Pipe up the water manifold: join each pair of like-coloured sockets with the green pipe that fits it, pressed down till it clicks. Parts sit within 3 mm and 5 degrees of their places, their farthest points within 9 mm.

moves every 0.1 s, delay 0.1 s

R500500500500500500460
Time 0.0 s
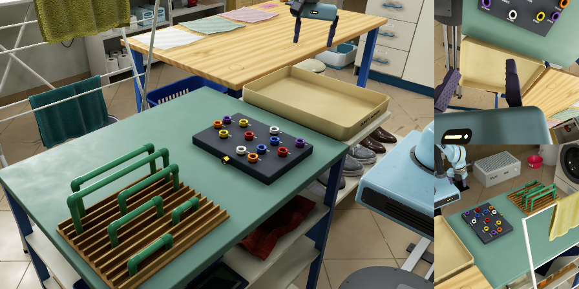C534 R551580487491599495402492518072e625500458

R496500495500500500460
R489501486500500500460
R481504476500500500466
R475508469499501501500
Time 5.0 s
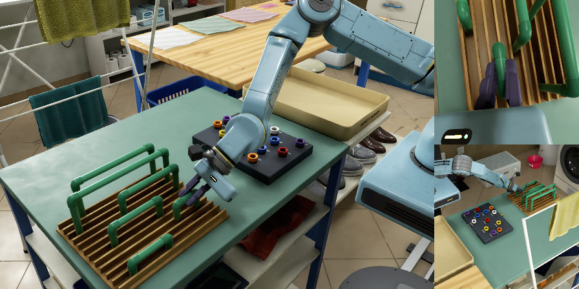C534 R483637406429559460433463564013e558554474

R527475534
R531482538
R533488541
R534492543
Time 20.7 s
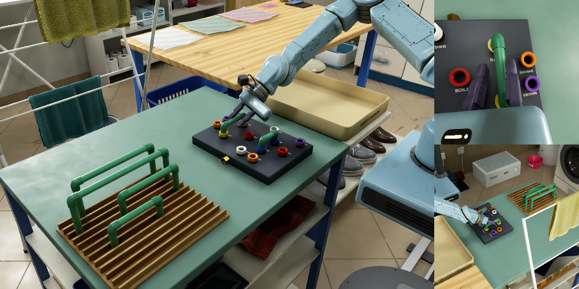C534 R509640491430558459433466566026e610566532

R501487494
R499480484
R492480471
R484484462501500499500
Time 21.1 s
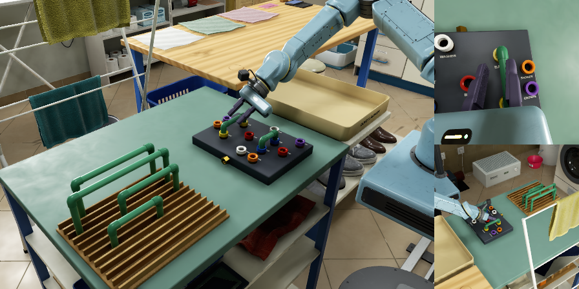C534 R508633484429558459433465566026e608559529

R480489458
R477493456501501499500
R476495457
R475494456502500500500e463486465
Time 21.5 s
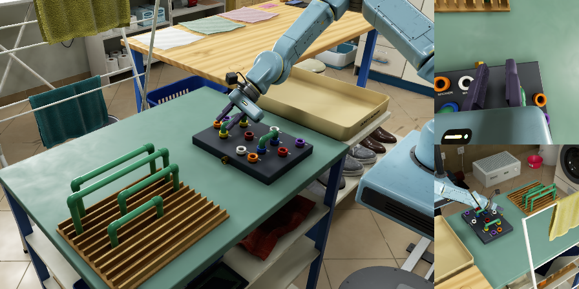C534 R498629465430559460433465566026e593553517

R476495457502500499500
R476495455502500499500
R476496456
R476496457501501499500
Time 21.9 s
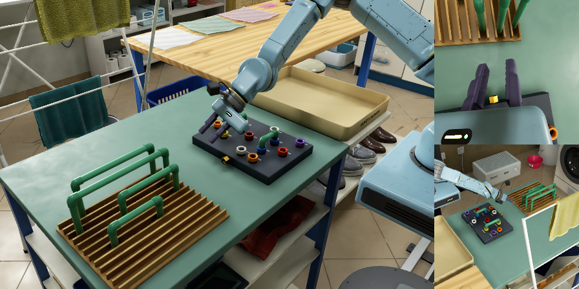C534 R487627446431561462433464565026e578547500

R475496456502501499500
R475496455
R476498456501500499500
R476499457502501499500
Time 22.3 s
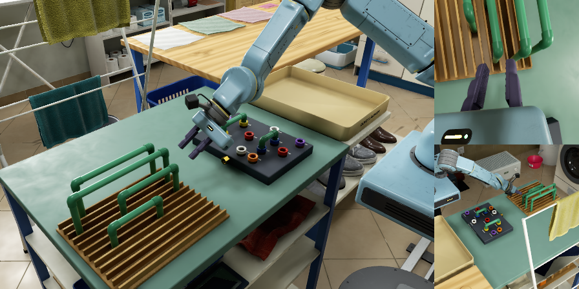C534 R477625426431562463433464565026e567544479

R476499456502501499500
R476502457
R476505458501500499500
R477508458
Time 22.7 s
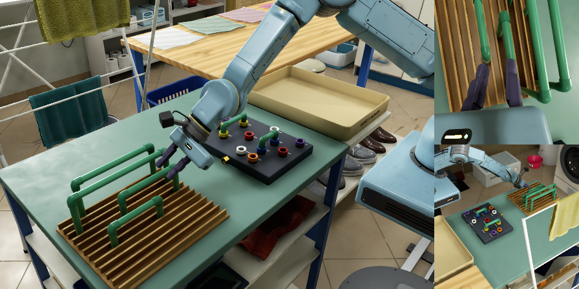C534 R466626407432564465433464564026e559545456

R478511459501500500500
R482514469
R486515478
R491511488
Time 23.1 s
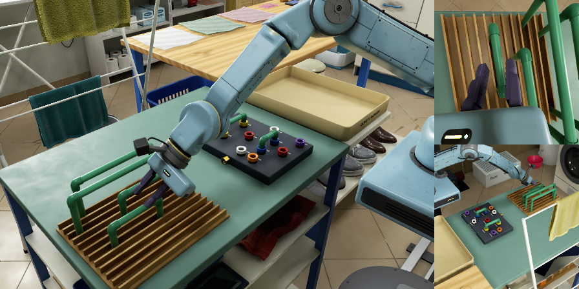C534 R459630393432564465433463564026e554551441

R496505495
hold
hold
hold
R498505500
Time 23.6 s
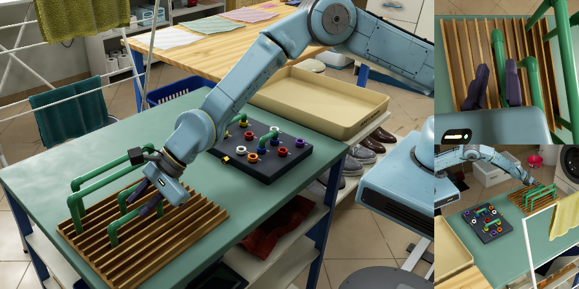C534 R457632391432564465433463564026e553554437

R495511500
R494514499
R495512498
R496510498
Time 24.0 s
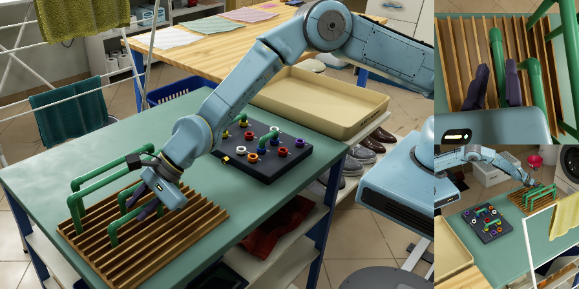C534 R455637391432564465433463564026e551559436

R497508499
hold
R500501500
R500500500500500500474
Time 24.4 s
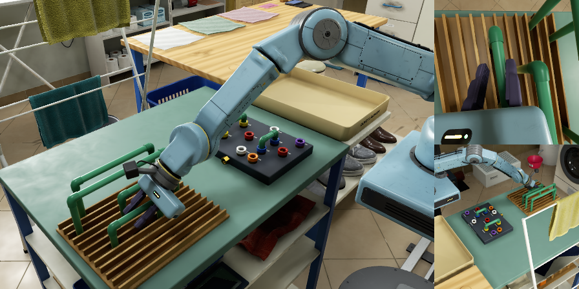C534 R454639390432564465433463564026e550561436

hold
hold
hold
hold
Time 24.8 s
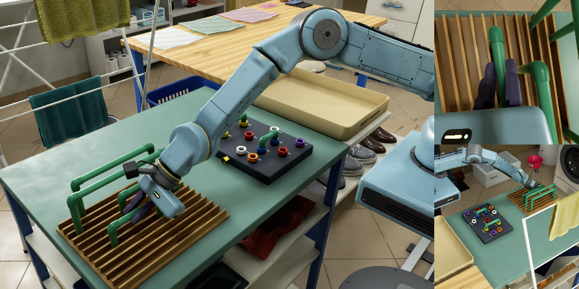C534 R454640390432564465433463564014e550561436

hold
hold
hold
R502489502
R504476505500501500500
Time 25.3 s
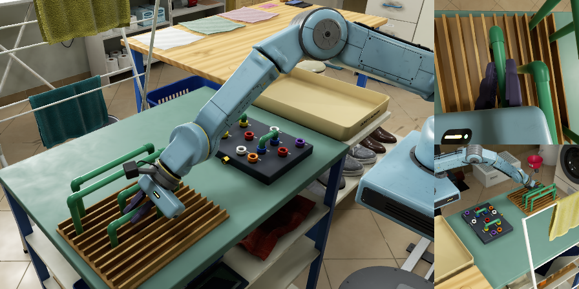C534 R454640390432564465433463564013e550561436

R511466512500502500500
R518465518500504500500
R524467527500509500500
R527472530500514500500
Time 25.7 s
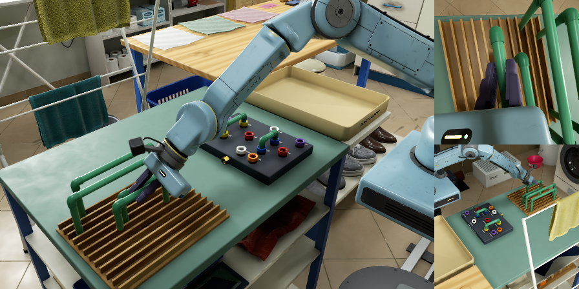C534 R460625397430564469436463568013e558544440

R526480530501517500500
R525485529501519499500
R524489527500519499500e523473481
R525490529500519500500
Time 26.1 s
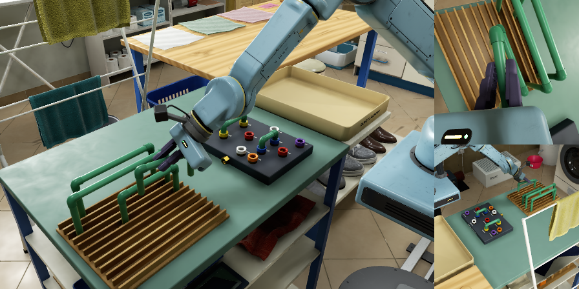C534 R471617410425565487455463581013e569530437

R524491529501519500500
R525492529501519500500
R526493528501519500500
R526495529501519500500
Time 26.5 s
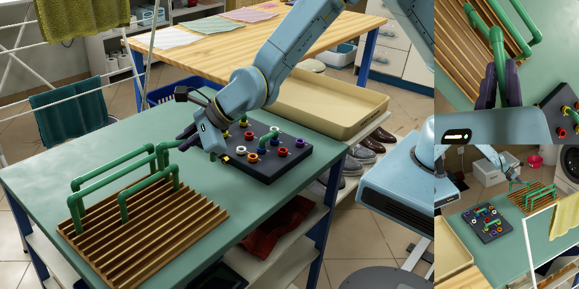C534 R482613422424564509479463591013e578522431

R526496528500519500500
R526496528500519500500
R526497529501519500500
R527498528501519499500
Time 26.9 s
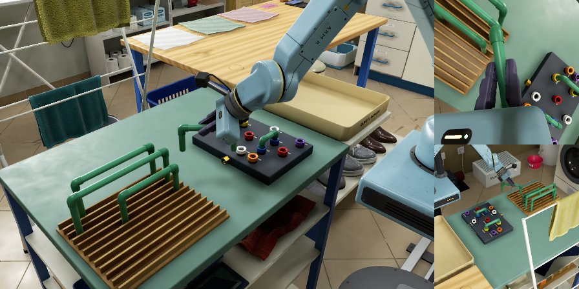C534 R494611435429564530505463593013e584518428

R527498528501518499500
R527499528500519500500
R527500528500519500500
R527502528501519500500
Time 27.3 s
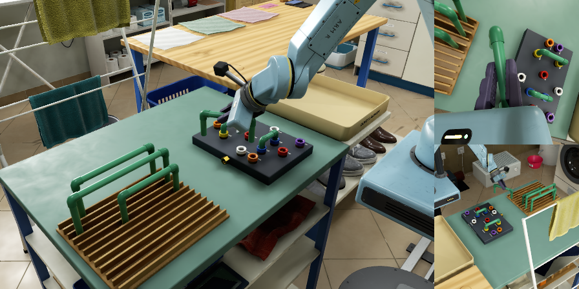C534 R505610447441565548531463588013e588515427

R527503528501518500500
R528505528500518500500
R532509531500518500500
R533515533501516500500
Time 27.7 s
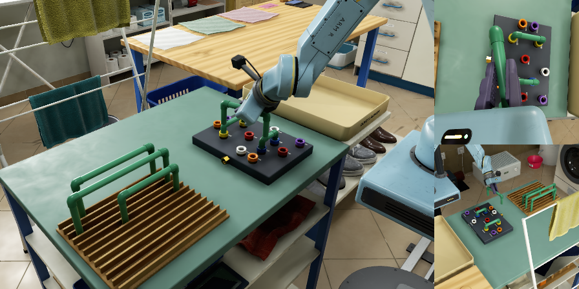C534 R518612460456565562553463576013e589514428

R531521531500512500500
R527526527500507500500
R519527519
R510523509500501499500
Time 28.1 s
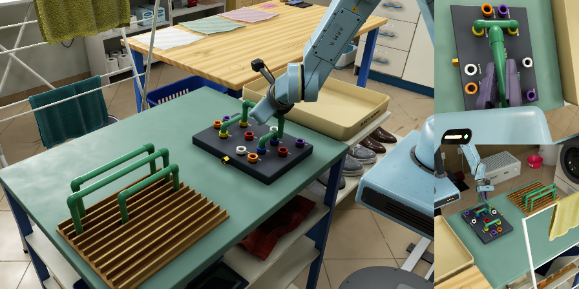C534 R530622473466564569564463567013e583518429

R505514503
R501504501500500500500
hold
hold
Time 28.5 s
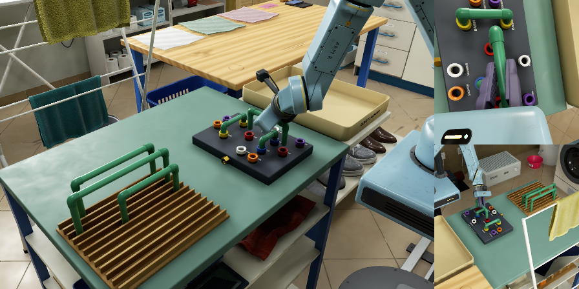C534 R532627474467564569565462566013e581520429

R500503499499500501500
R500505498
R500506499499499501500
R500507499
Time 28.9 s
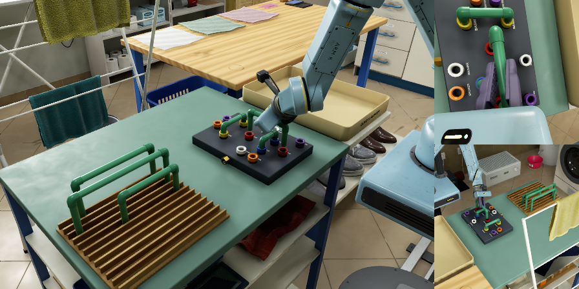C534 R532628474466565568565464567013e580521429

R500508500
R500508499
R500508500
R500509500
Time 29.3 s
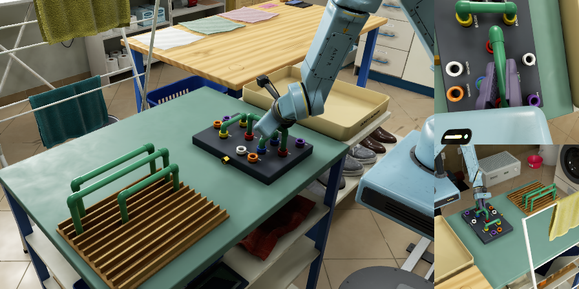C534 R532631474465565568565464567013e578523429

R500511501
R499511501
R499510502
R498513504
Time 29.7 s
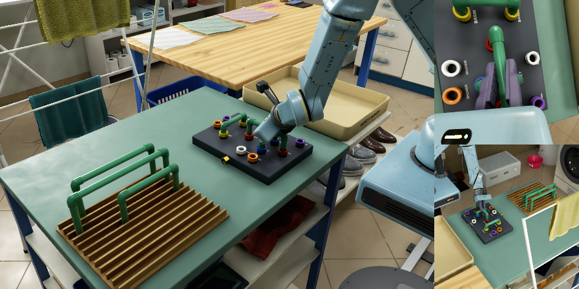C534 R532635474465565568565464567013e574525428

R498515504
R498516505
hold
R498515505
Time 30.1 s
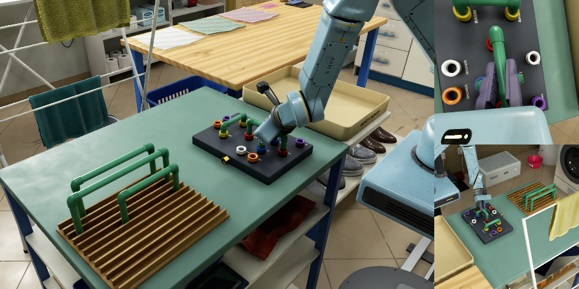C534 R532635474464564568565464567013e574526428

R499509503
R500503502
R500500501
R500497500
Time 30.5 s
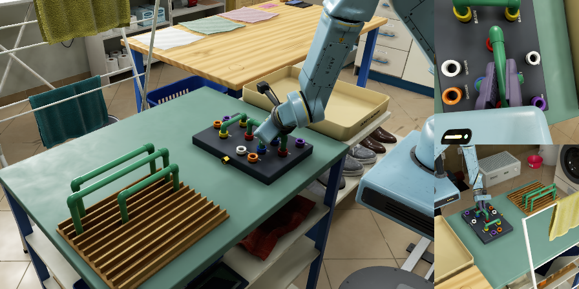C534 R532635474464564568565464567013e575526428

hold
hold
R501497500499501499513
hold
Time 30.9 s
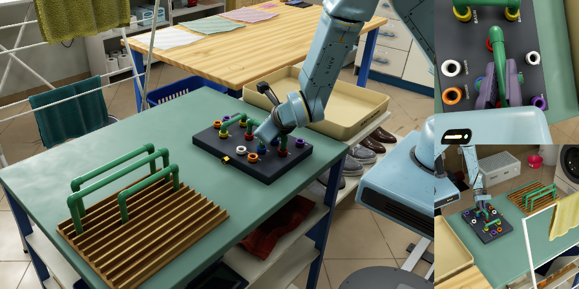C534 R532635474465564568565464567014e575526428

hold
hold
R500501500500500500500
R500501501
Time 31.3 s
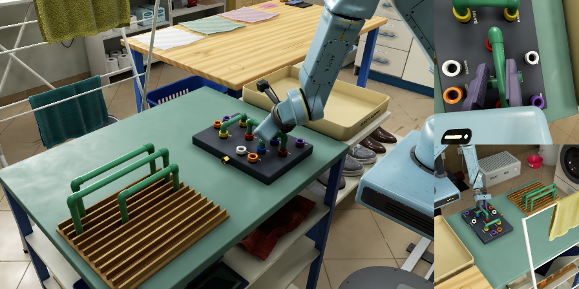C534 R532634474465565568565464567026e575525428

R501500501501499501500
R498491497
R494480491500499500500
R484472483500496500500
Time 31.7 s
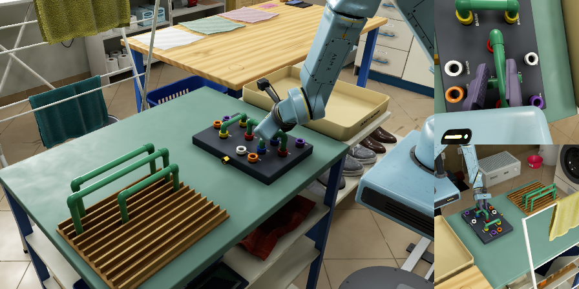C534 R531630472464564568564464568026e578522427

R476471478499491500500
R472478476499486500500
R472487478499483501500
R473495480499482501500
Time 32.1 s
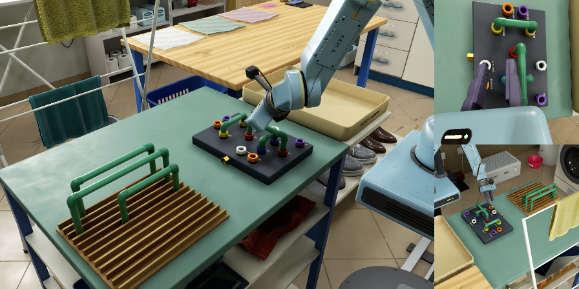C534 R520620462452564559551465579026e585517427

R474497481499482500500
R476499481498481500500
R476500480498481500500
R476501480498481500500
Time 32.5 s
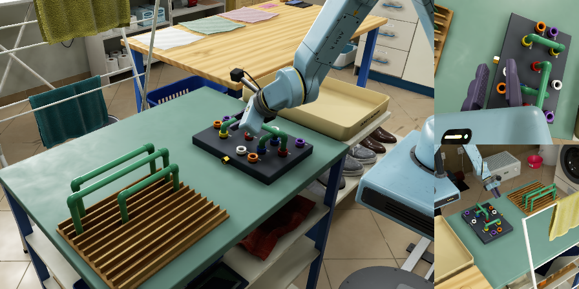C534 R509619454437565542527467591026e584517431

R476502480498482500500
R477502481498482500500
R477503480499481500500
R477503480499481500500
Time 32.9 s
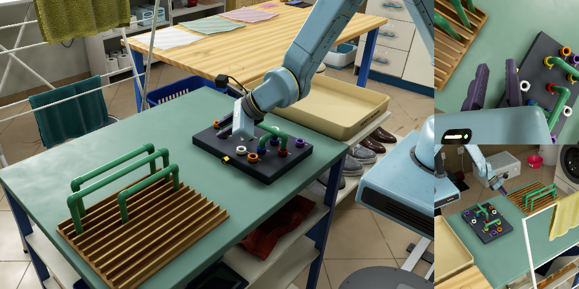C534 R499620445428566522501468595026e581519437

R477503480498481500500
R477503480498481500500
R478503480498481499500
R478504480498481499500
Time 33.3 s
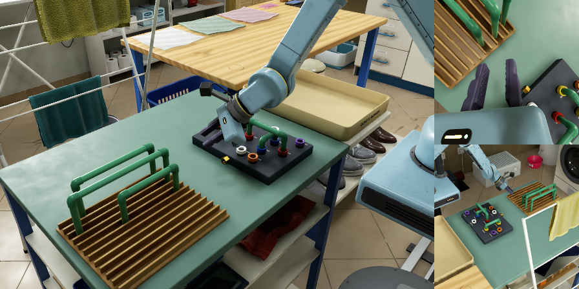C534 R489621436426567500474470592026e576523447

R478504480498481499500
R477504480498481499500
R478504479498481499500
R477504479498482499500
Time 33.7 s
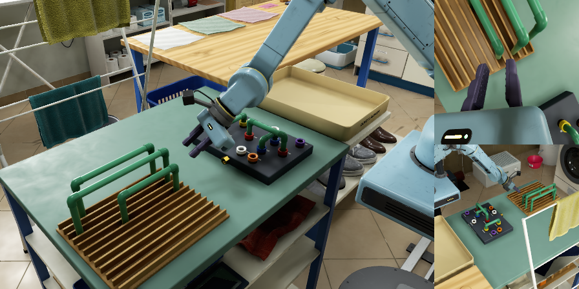C534 R479623427430568478448473581026e569532459

R475504478499482499500
R470506474499484499500
R467507473499489500500
R471507477499494500500
